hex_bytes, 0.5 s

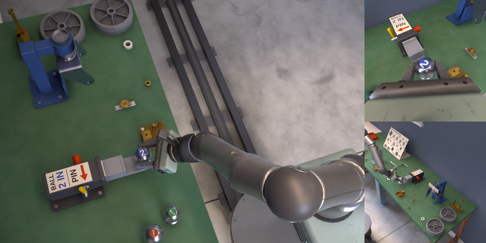R -51 1138 406, -78 62 9, 11 0 99, 49. Base. Camera 1239, 5 91 41, 100 -6 0

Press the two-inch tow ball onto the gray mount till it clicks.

80A8097EB800800800584800800800
